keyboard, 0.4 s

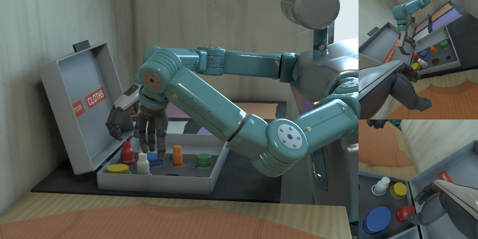R -156 430 1491, -7 100 1, -83 -5 -55, 36, tips 15 21 125, 21 72 125, 5 73 126. L -68 386 1203, 0 100 -1, 37 -1 -93, 60, tips 15 -9 124, 21 -83 126, 4 -84 126. Base. Camera 540, -1 25 97, 100 3 0

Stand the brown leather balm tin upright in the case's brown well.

R> d27 r26 w58 e6 l1 z27 thumb 0 -13 0 index 0 13 -1 middle 0 12 0
